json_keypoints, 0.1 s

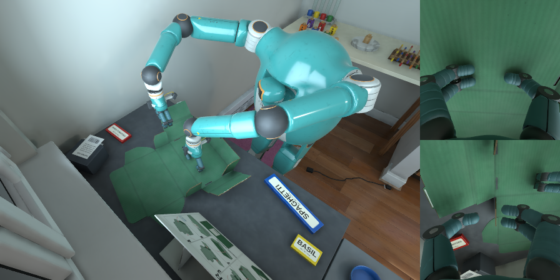R 522 -253 111, -1 10 -99, 2 99 10, 34, tips 0 -26 128, 12 26 130, -12 25 130. L 490 -57 2, 2 -2 -100, 3 100 -2, 45, tips 0 31 129, 12 -31 131, -12 -31 131. Base. Camera 752 445 838, -36 -53 -77, -83 56 1
{"right": {"points": [522.6, -265.2, 229.9, 521.6, -279.7, 107.8, 522.4, -225.8, 113.4], "thumb": [0.0, -26.0, 128.5], "index": [11.5, 25.5, 130.1], "middle": [-11.5, 25.1, 130.1]}, "left": {"points": [487.0, -54.5, 122.3, 490.5, -24.2, 1.7, 488.8, -89.5, 3.0], "thumb": [0.0, 31.2, 129.2], "index": [11.5, -31.4, 130.6], "middle": [-11.5, -31.0, 130.8]}, "base": [0.0, 0.0, 0.000]}

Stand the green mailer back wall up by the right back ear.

{"right": {"points": [560.4, -243.7, 212.4, 560.2, -263.1, 91.0, 561.0, -209.8, 94.2], "thumb": [0.0, -26.4, 128.3], "index": [11.5, 23.6, 130.0], "middle": [-11.5, 24.5, 130.1]}, "left": {"points": [484.5, -55.7, 103.8, 488.0, -18.7, -16.3, 485.7, -93.7, -16.1], "thumb": [0.0, 32.3, 131.5], "index": [11.5, -45.7, 138.2], "middle": [-11.5, -32.2, 132.5]}}
